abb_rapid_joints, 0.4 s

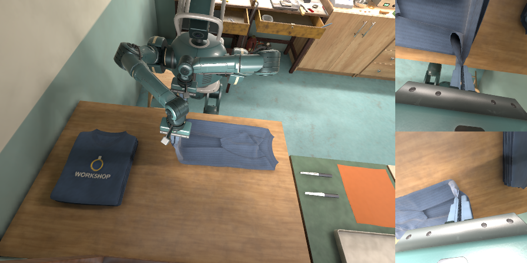R joints 125 5 -118 67 -52 87 52, 513 -30 985, 1 -7 -100, -1 -100 7, 4. L joints 132 12 -100 111 -50 74 91, 291 -34 983, 0 -6 -100, 0 -100 6, 4. Torso joints 264. Base. Camera 886 68 1663, -54 -1 -84, -13 99 7
T_ROB_R: MoveAbsJ [124.6,5.2,-117.9,67.2,-52.1,87.2,51.6], vmax, fine, tool0;
T_ROB_R: g_MoveTo 4.2;
T_ROB_L: MoveAbsJ [132.5,12.0,-99.6,110.8,-50.4,73.9,90.6], vmax, fine, tool0;
T_ROB_L: g_MoveTo 4.1;
Set_torso [264.2];
Set_base [0.0,0.0,0.0];

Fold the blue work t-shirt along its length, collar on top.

T_ROB_R: MoveAbsJ [124.5,5.1,-118.0,67.0,-52.1,87.3,51.6], vmax, fine, tool0;
T_ROB_R: g_MoveTo 0.0;
T_ROB_L: MoveAbsJ [132.4,12.1,-99.6,110.8,-50.4,73.9,90.5], vmax, fine, tool0;
T_ROB_L: g_MoveTo 0.0;
Set_base [-5.0,61.7,0.9];
